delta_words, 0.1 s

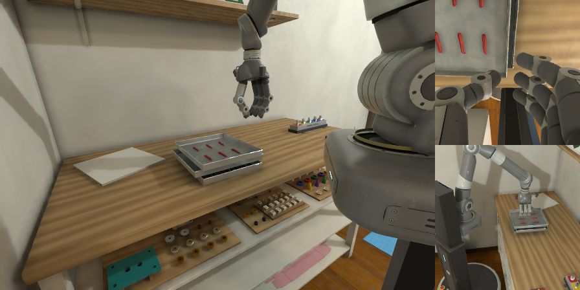R 121 126 745, 1 100 1, 88 -1 48, 19, tips 0 -22 176, 30 21 178, 0 20 178, -30 21 178. Base. Camera 332, -1 32 95, 100 3 0

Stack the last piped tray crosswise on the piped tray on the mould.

R up 4 near 1 open 29t500483500i500517500m500517500r500517500 B500500500
